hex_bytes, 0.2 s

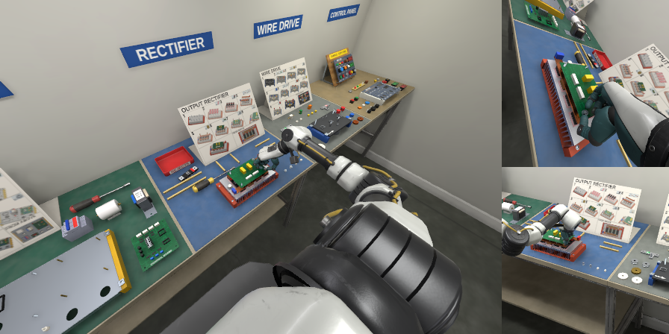R 60 615 534, -9 100 1, -99 -9 11, 6, tips 17 32 106, 18 63 108, 6 43 73, -10 40 66, -22 40 59. Base. Head -39 48. Camera 698, 0 75 67, 100 0 0

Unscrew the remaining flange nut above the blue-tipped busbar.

7EB7FE80181A7C7A7FEEA80080080080080080080180F80D800800800800800800800800800800800
